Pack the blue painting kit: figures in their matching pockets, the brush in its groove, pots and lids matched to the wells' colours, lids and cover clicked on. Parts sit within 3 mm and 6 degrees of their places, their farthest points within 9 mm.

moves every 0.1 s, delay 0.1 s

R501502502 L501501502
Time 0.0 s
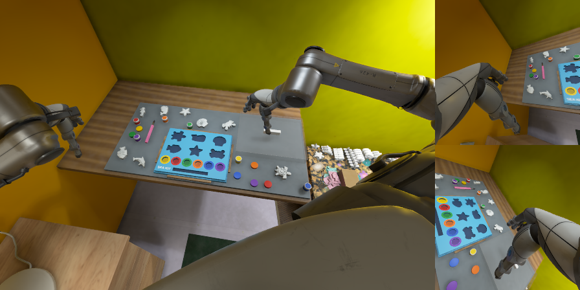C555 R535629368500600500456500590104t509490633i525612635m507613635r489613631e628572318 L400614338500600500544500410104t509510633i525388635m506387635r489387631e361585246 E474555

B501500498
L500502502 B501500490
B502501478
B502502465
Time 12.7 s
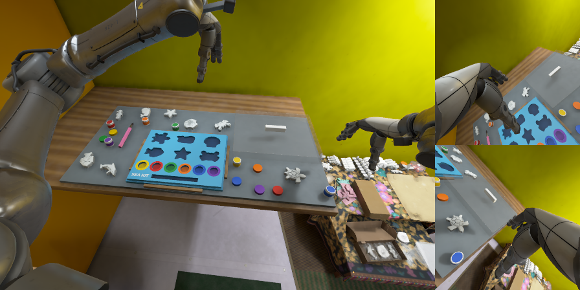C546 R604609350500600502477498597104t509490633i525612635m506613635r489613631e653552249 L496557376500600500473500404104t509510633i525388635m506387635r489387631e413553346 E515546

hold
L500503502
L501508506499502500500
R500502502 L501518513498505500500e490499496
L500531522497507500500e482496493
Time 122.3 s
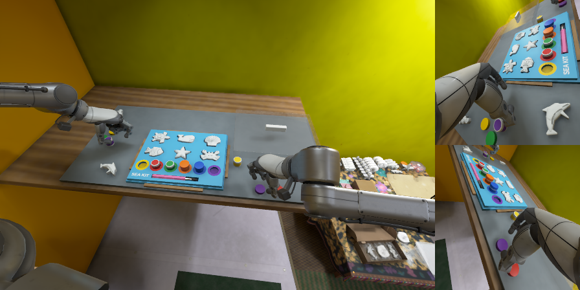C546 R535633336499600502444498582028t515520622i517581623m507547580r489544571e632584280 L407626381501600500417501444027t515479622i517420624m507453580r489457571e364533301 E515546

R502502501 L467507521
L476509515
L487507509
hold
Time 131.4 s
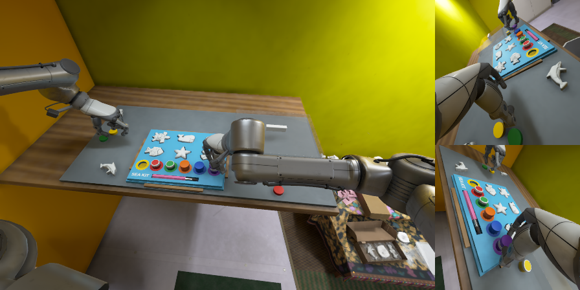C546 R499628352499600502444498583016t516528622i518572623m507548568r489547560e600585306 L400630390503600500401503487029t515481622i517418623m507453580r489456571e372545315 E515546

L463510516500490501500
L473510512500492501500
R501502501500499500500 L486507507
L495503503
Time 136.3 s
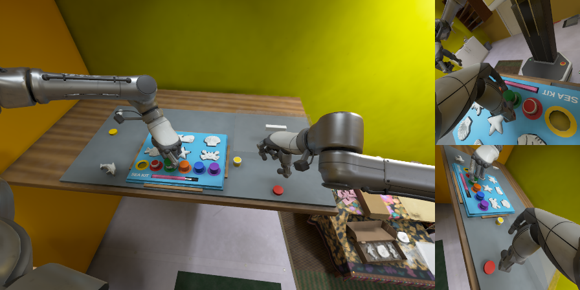C546 R541616341499600502444498583027t515520622i517581623m507547580r489543571e636570281 L461630355502600498430502572016t516472622i518428624m507451568r489454560e385548329 E515546

Lt500494499
Lt500494499
Lt500495499
Lt500495499
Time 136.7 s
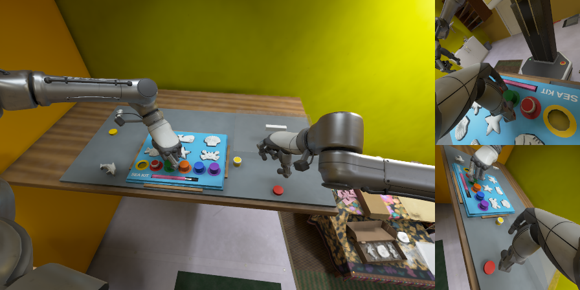C546 R541616341499600502444498583027t515520622i517581623m507547580r489543571e636570281 L461631355502600498430502572016t516472622i518428623m507451568r489454560e385549329 E515546

R501501503 L501502502t500496499i501504498
R504499512 Lt500499500i500501500
R507496523 L501502501t500501500i500499500
R511496536
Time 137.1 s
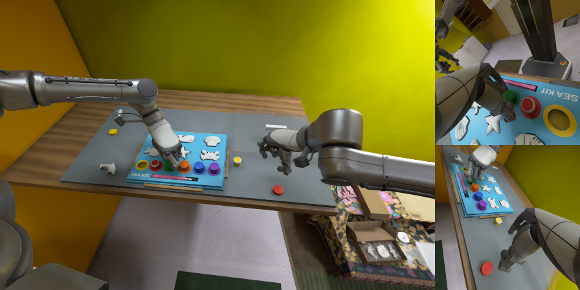C546 R542615346499600502444498583027t515520622i517581623m507547580r489543571e635569283 L461631355502600499430502572017t516473622i518427624m507451568r489454560e385549329 E515546

R513498546 Lt500501500i500499500
R515500552 L501501502t500501500i500499500
R515501554 L501500502t499503500i499497500
R515503553 L501498501t499506500i499493500m500501503r500501503
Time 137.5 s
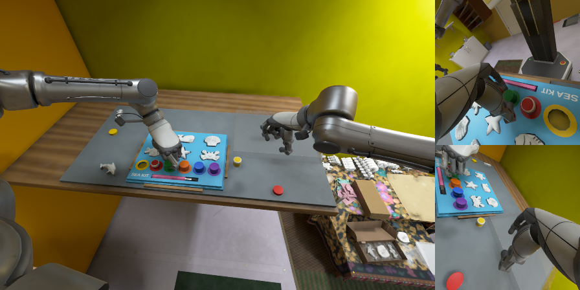C546 R547614366499600501443498582027t515520622i517581623m507547580r489543571e630565289 L461631355502600499430502572020t516474622i517425624m507451568r489454560e385549329 E515546

R515504550501501500500e487493515 L501497501t499506500i499493500m500501506r500501506
R513506541e489494512 L501494501m500500506r500501507e495489495
R510508531 L502492500500499500500m500500507r500501506
R506506517 L509490498499496500500m500500506r500501505
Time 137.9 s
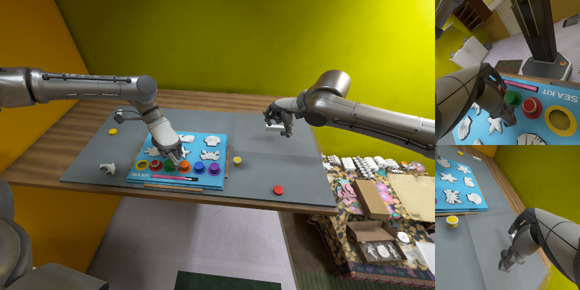C546 R552616383499600501444498583027t515520622i517581623m507547580r489543571e624564296 L461628355502600499430502571028t515480622i516419624m507452575r489455567e385546329 E515546

L520489496499491500500m500501505r500501504
R502502502 L535492493500485500500
L546498491500480500500e503492502
L552502490500477500500e508492506
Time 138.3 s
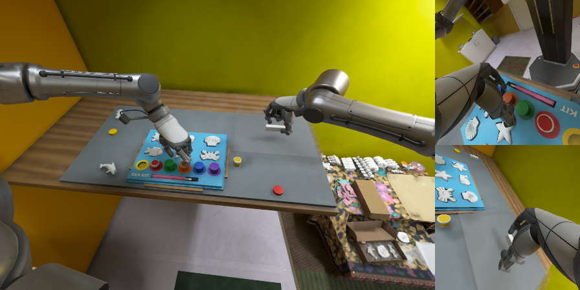C546 R553616384499600502444498583027t515520622i517581623m507547580r489543571e623564296 L474625352501600499417502556028t515480622i516419624m507453580r489456571e387545330 E515546

L554503490500475500500
L556503489501475500500
L556504488501475499500
L556504487501476498500
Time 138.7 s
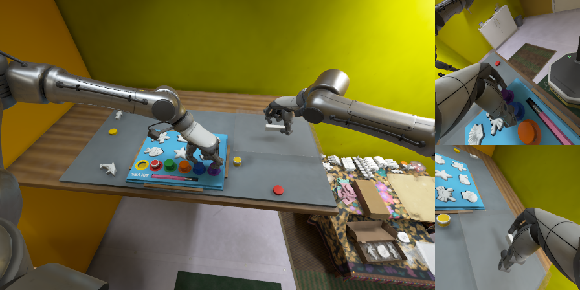C546 R553616384499600502444498583027t515520622i517581623m507547580r489543571e623564296 L496626348500600499403500523028t515480622i516419624m507453580r489456571e396544337 E515546

L556505486500476498500
L555506487500476498500
L555507489501475499500
R500502501 L556507489502474499500
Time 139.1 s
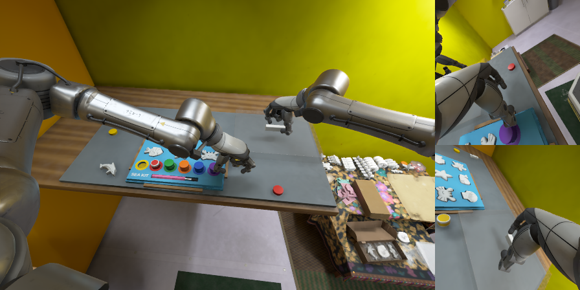C546 R553616384499600502444498583027t515520622i517581623m507547580r489543571e623564296 L519627341500600499401500489028t515480622i516419624m507453580r489456571e409560343 E515546

L556508489502475498500
L554509489501476498500
L551511490501477499500
L542512491501481500500e552530500
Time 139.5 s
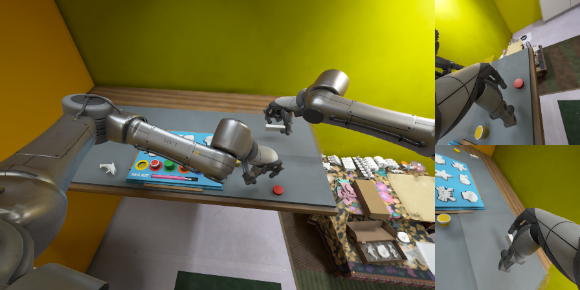C546 R553616384499600502444498583027t515520622i517581623m507547580r489543571e623564296 L541630337502600500410501456028t515480622i516418624m507453580r489456571e431580346 E515546

L531512493501486500500e541521498
L517509497501492500500
hold
hold
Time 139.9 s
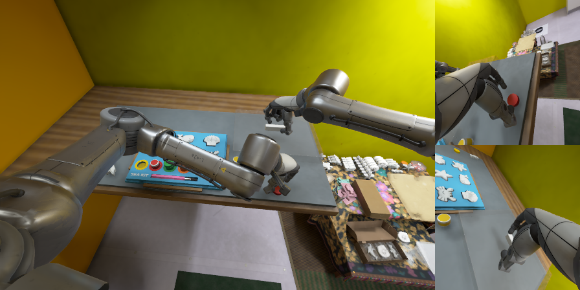C546 R552616384499600502444498583027t515520622i517581623m507547580r489543571e623564296 L549633334501600501417501444028t515480622i516418624m507453580r489456571e442585345 E515546

hold
hold
hold
L500509501t500497500i500504500
L500516501t501496500i501505500
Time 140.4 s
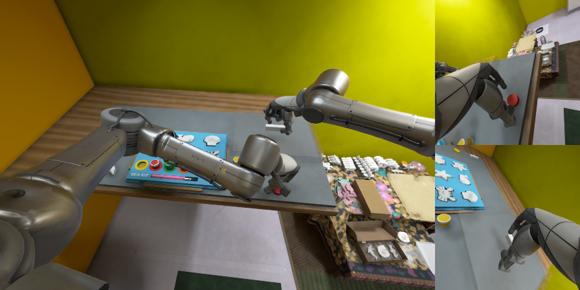C546 R552616384499600502444498583027t515520622i517581623m507547580r489543571e623564296 L549633335502600501417502444028t515480622i516419624m507453580r489456571e442586345 E515546

L500517502t501496500i501505500
L500514502t501496500i501505500
L500512501t501496500i501505500
L500509501t500496500i500505500
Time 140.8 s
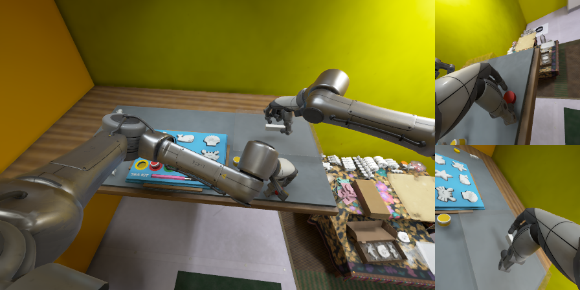C546 R552616384499600502444498583027t515520622i517581623m507547580r489543571e623564296 L549639335501600501417502444020t515475622i518425623m507453580r489456571e441590343 E515546

Lt500496500i500505500
L499507501500500500500t500496500
Lt500499500i500501500
Lt500497500i501504499m500500498r500500498
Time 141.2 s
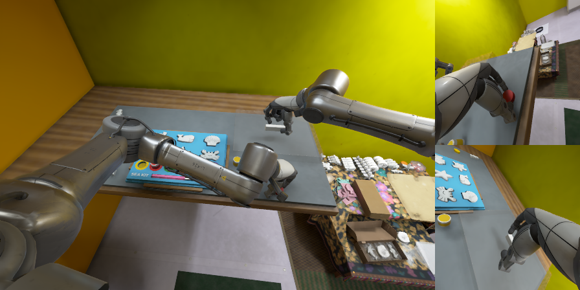C546 R553616384499600502444498583027t515520622i517581623m507547580r489543571e623564297 L550639335502600502417503444017t516473622i518428623m507453580r489456571e441590343 E515546

Lt500495499i501505498m500500496r500500497
Lt500495500r500500497
L500505501t500495500m500500497r500500497
L500497501t500495500m500500497r500500497
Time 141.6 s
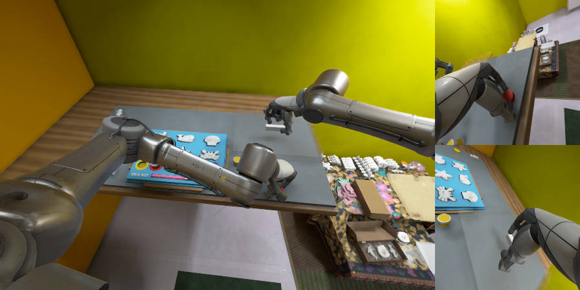C546 R553616384499600502444498583027t515520622i517581623m507547580r489543571e623564297 L549639335502600501417502444016t516473621i518429622m507453576r489456568e441590343 E515546

L496488502
L483481505t500495499m500500497r500500497e484483505
L467481508e467479504
L455484510t500495499i500505499m500500497r500499497e453479500
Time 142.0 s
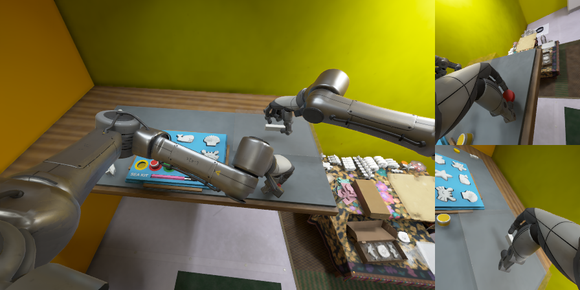C546 R552616384499600502444498583027t515520622i517581623m507547580r489543571e623564296 L542633336502600502417503444016t516472622i518428623m507453572r489456564e434585345 E515546

L449488512
L448491513t500495499m500500497r500499498
L448494513
L447495513i501505499m500499498r500499498
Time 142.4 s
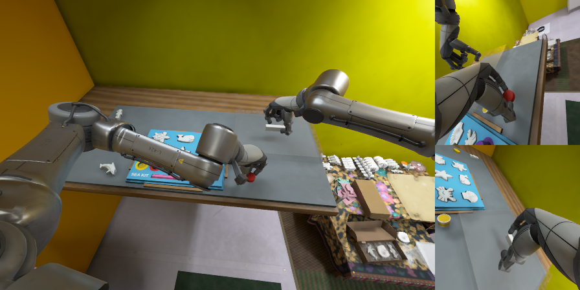C546 R553616384499600502444498583027t515520622i517581623m507547580r489543571e623564296 L521628341502600502417503444016t516472622i518428623m507453569r489455562e411577341 E515546

L447495512e443473478
L447496512e446471474
L447497513e448468470
L447498513
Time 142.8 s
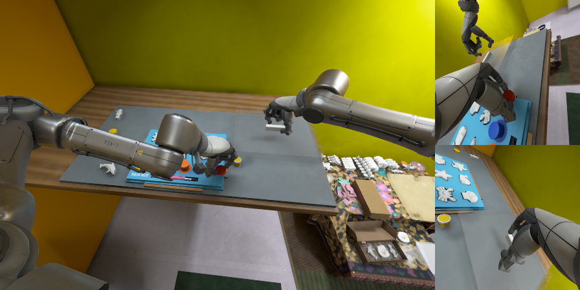C546 R553616384499600502444498583027t515520622i517581623m507547580r489543571e623564296 L498626346502600502417503444016t516472622i518428623m507452568r489454560e389566330 E515546

L447499512
L447499512
L448500513
L448501513
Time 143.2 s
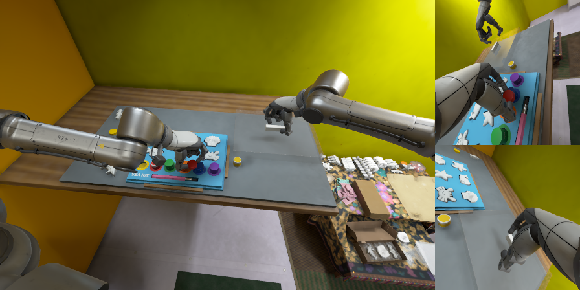C546 R553616384499600502444498583027t515520622i517581623m507547580r489543571e623564296 L475625351502600502417503444016t516472622i518428623m507452568r489454560e372553316 E515546

L448502512
L451504512
L456506511
L467509509
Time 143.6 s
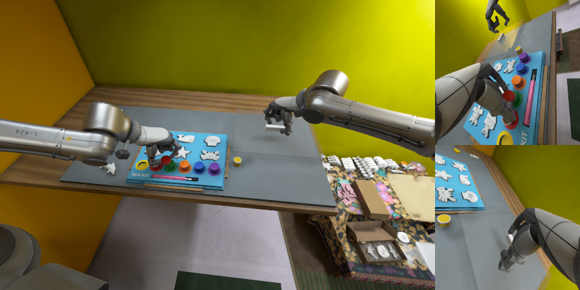C546 R553616384499600502444498583027t515520622i517581623m507547580r489543571e624564296 L455626355502600502417503444016t516472622i518428623m507452568r489454560e364542303 E515546

L478510507
L489507504
hold
hold
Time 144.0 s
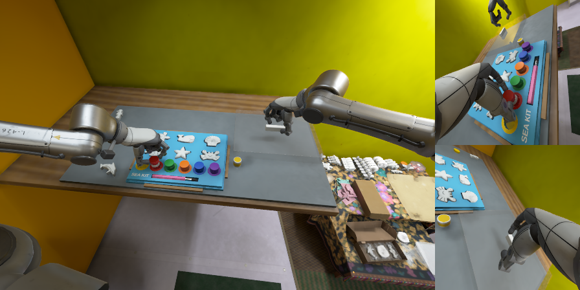C546 R553616384499600502444498583027t515520622i517581623m507547580r489543571e624564296 L448628357502600501417503444016t516472622i518428623m507452568r489454560e363540300 E515546

hold
hold
hold
L502500501
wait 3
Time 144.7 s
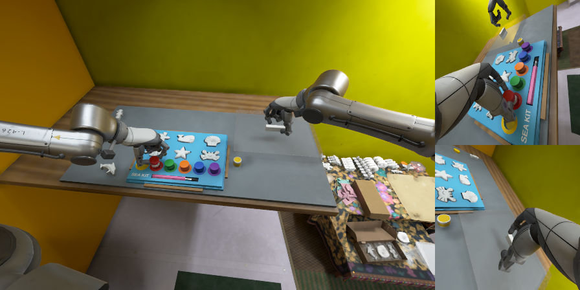C546 R553616384499600502444498583027t515520622i517581623m507547580r489543571e624564296 L449628356502600501417502444016t516472622i518428623m507452568r489454560e363540300 E515546

L500504502
L499507502
L500509501
L501509501
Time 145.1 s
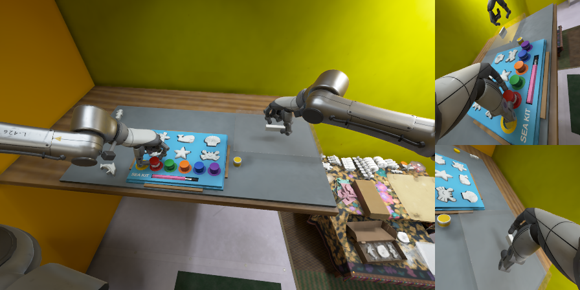C546 R553616384499600502444498583027t515520622i517581623m507547580r489543571e624564296 L448630356502600501417502444016t516472622i518428623m507452568r489454560e363541301 E515546

L501506501
hold
hold
hold
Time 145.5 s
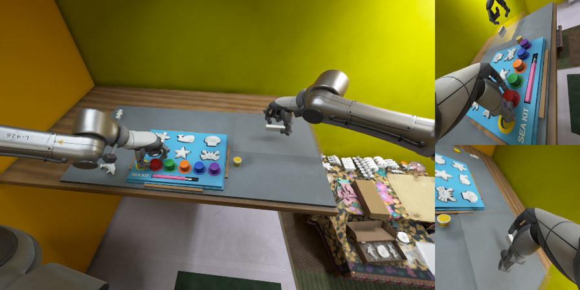C546 R553616384499600502444498583027t515520622i517581623m507547580r489543571e624564296 L449631356502600501417502444016t516472622i518428623m507452568r489454560e363542301 E515546

hold
L500501502
hold
L500501502
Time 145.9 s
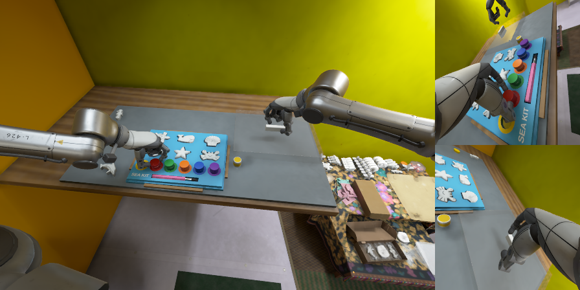C546 R553616384499600502444498583027t515520622i517581623m507547580r489543571e624564296 L448631356502600501417502444016t516472622i518428623m507452568r489454560e363542301 E515546

hold
hold
hold
R510500499 L500502501t500498500i500503499
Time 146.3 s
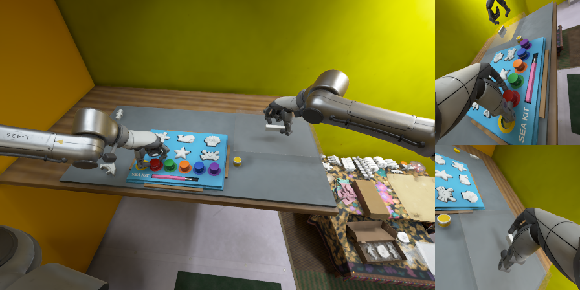C546 R553616384499600502444498583027t515520622i517581623m507547580r489543571e624564296 L448631357502600501417502444016t516472622i518428623m507452568r489454560e363542301 E515546

R520498496 Lt500501500i500501500
R531498494 Li500499500
R537499492 L501501502t500501500
R540501491 L501500502t500501500i500499500
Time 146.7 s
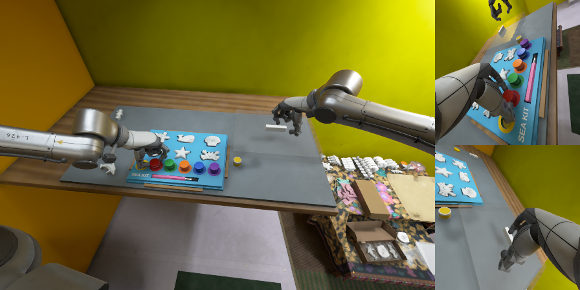C546 R564615382499600502444497583027t515520622i517581623m507547580r489543571e630562290 L448631357502600501417502444018t516474622i518427624m507452568r489454560e363542301 E515546

R538503491 L501500502499499501500t500501500i500499500
R532505493 L500499501t499505500i499494500m500500501r500500501
R525506495 L501497501t499506500i499492500m500501506r500502505
R515505498 L501494502t499504500m500502508r500503507
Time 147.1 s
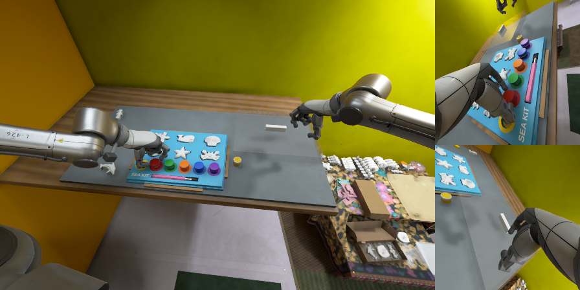C546 R577616378499600502444497583027t515520622i517581623m507547580r489543571e636562283 L448630357501600501418501443025t515478622i517422624m507452570r489455562e363542301 E515546

L502491502m500501508r500502507
L508489502500495500500m500500506r500500506
L518488502500488501500
L531491503499478501500e505514512
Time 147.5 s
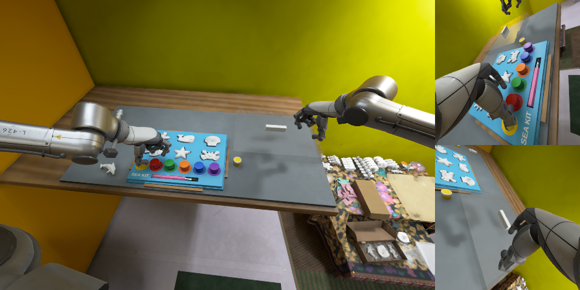C546 R578616378499600502444498583027t515520622i517581623m507547580r489543571e637561283 L452626357501600501422501437027t515479622i517419624m507453579r489456570e363542302 E515546

Re505493495 L542495505500471500500m500500501r500500501e513529526
L549498506500467500500e525541539
L550499506500465500500e536546546
L550501505501465500500e551546551
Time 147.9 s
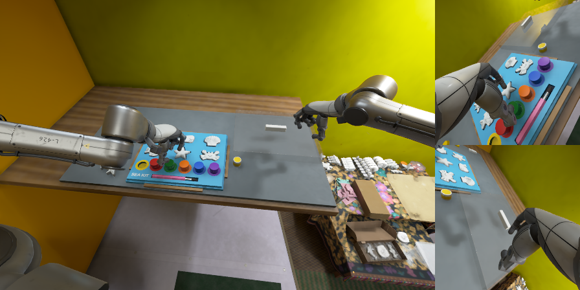C546 R578616378499600502444498583027t515520622i517581623m507547580r489543571e637560283 L470624358501600499458500409027t515479622i517419624m507453580r489456571e374558318 E515546

L551502505501465501500
L550502505500465501500
L551503505500465501500
L551505504500465501500e584521537
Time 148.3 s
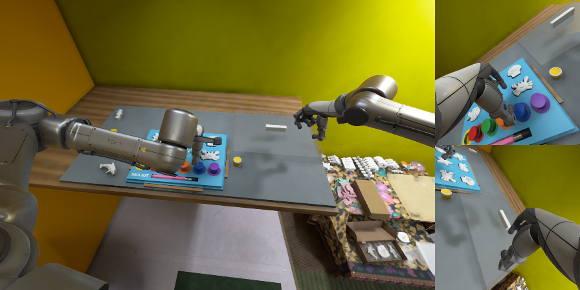C546 R578616377499600502444498583027t515520622i517581623m507547580r489543571e637560282 L490624360501600500509500400027t515479622i517418624m507453580r489456571e403575338 E515546

R501502501 L550506503499466502500e585502532
L549506504499467502500e582482528
L547507504500468501500e577469522
L538509504501473501500e562473513
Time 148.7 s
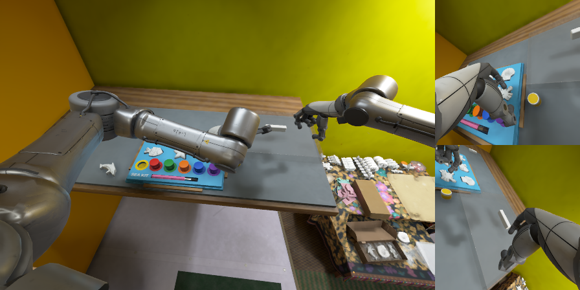C546 R578616377499600502444498583027t515520622i517581623m507547580r489543571e636560282 L510626361500600500555500416027t515479622i517418624m507453580r489456571e437571349 E515546

L528509503500480500500e546485505
L515507502500489500500e523492502
L504504501500496500500
hold
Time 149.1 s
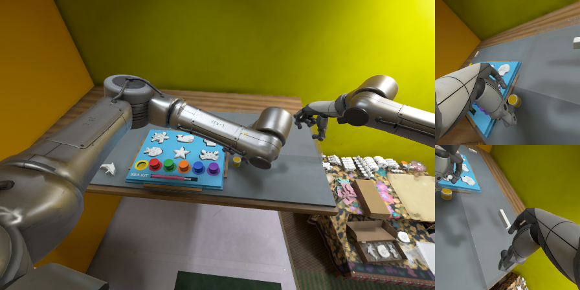C546 R578616377499600502444498583027t515520622i517581623m507547580r489543571e636560282 L518628362499600500570501428027t515479622i517418624m507453580r489456571e450567351 E515546

hold
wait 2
L500502502
L500503502
hold
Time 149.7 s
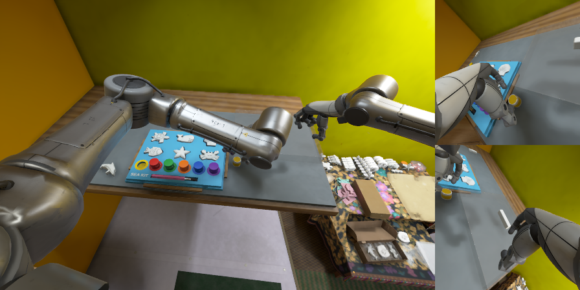C546 R578616377499600502444498583027t515520622i517581623m507547580r489543571e636560282 L518628362499600500570501428027t515479622i517418624m507453580r489456571e450567351 E515546

hold
hold
L500510501t500497501i500504500e499495501
L499518501t500496501i500505500e502493501
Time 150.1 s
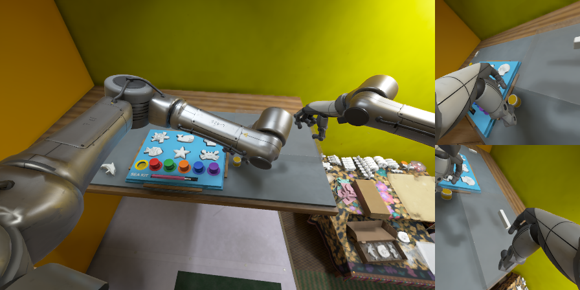C546 R578616377499600502444498583027t515520622i517581623m507547580r489543571e637560282 L518629362499600500570501428026t515479622i517419624m507453580r489456571e450566351 E515546

L499519501t501496500i501505500e502492501
L500516501t501496500i501505500e501493501
L500513501t501495500i501505500e502494501
L500510501i500505500e501494501
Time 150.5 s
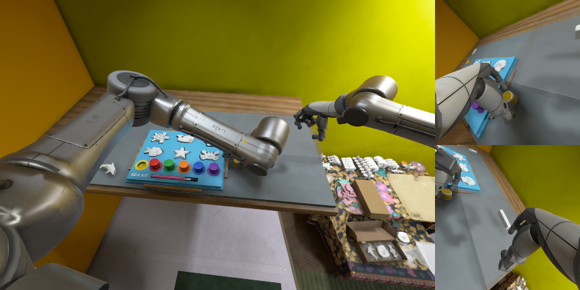C546 R578616377499600502444498583027t515520622i517581623m507547580r489543571e636560282 L518636362499600500570501428017t516473622i518426624m507453580r489456571e452565351 E515546

Lt501495500i500505500e499494501
L499503501t501495500i500505500
Lt500499500i500501500
Lt500496498i501504498m500500499r500500499
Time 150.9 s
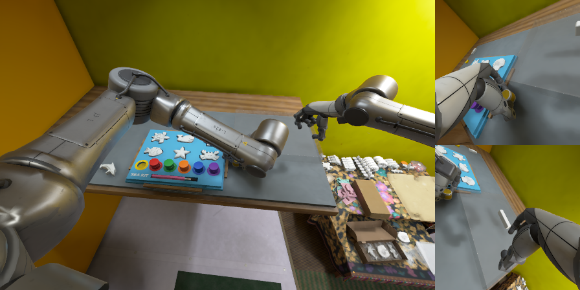C546 R578616377499600502444498583027t515520622i517581623m507547580r489543571e636560282 L518637362499600500570501428013t516470623i518429624m507453580r489456571e452564351 E515546

Lt500494498i501506497m500500496r500500497
Lt500494498
L500500501t500494499m500500496r500500497
L500493501t500494499m500500497r500500497e500484502
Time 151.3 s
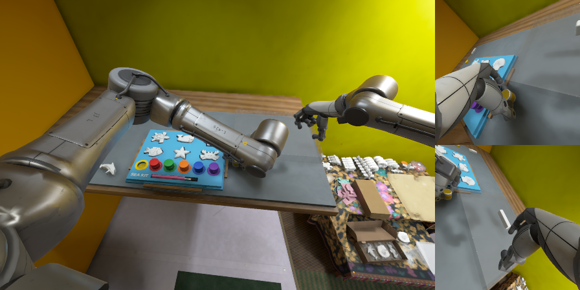C546 R578616377499600502444498583027t515520622i517581623m507547580r489543571e636560282 L518637362499600500570501428012t516470622i518430623m507453576r489456568e452564351 E515546

L499484501499501499500t500494499m500500497r500500497e500471503
L490476501500505499500m500500497r500500497e486467504
L478474501500510500500e470470502
Re504497495 L463479500499517500500t500494498m500500497r500499497e451474499
